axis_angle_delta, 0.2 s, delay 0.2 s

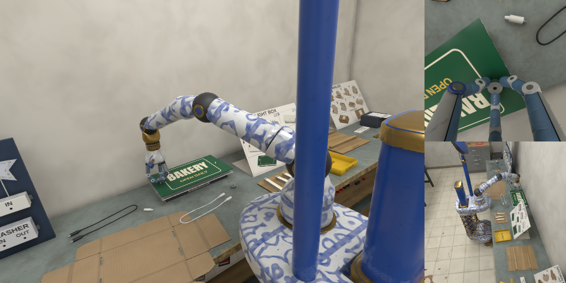R 636 250 79, 1 1 -100, 86 51 1, 20, tips 0 -18 146, 16 8 146, -16 9 146. Base. Camera -303 475 594, 82 -45 -36, -51 -85 -10

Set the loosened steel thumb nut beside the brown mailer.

position: 0.1 -0.1 0.2; rotation: -0.01 0.00 1.00 52.5; gripper: 0.6; thumb: 0.0 1.5 -0.7; index: -1.8 -1.0 -1.0; middle: 1.7 -1.0 -1.0
base: 0.0 0.0 0.0
